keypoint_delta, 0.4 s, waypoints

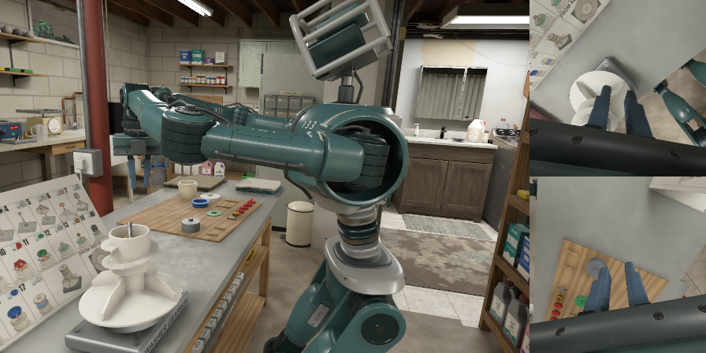R -321 220 1072, 0 100 0, -94 0 -33, 20. L -298 220 815, 0 100 0, 94 0 35, 20. Base. Camera 507, 1 22 97, 100 -5 0

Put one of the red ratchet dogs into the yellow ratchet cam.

R500500500 L500500500 B505438401
